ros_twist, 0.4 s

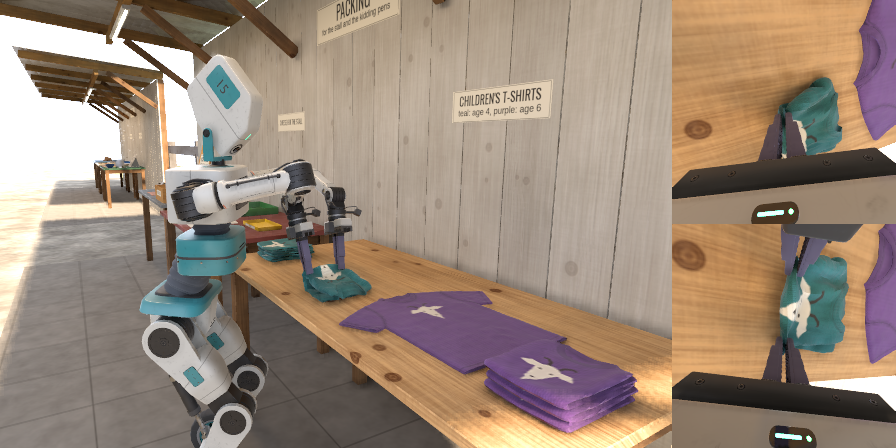R 360 26 65, 21 -20 -96, 47 -84 27, 7. L 471 90 66, 6 -28 -96, 49 -82 28, 7. Base. Camera 461 -1517 506, 0 98 -18, 100 0 0

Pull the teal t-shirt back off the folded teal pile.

right_twist: {linear: {x: -0.038, y: 0.062, z: -0.061}, angular: {x: 0.00, y: 0.00, z: 0.00}}
right_gripper: {position: 0.003}
left_twist: {linear: {x: -0.037, y: 0.061, z: -0.059}, angular: {x: 0.00, y: 0.00, z: 0.00}}
left_gripper: {position: 0.006}
cmd_vel: {linear: {x: 0.000, y: 0.000}, angular: {z: 0.000}}
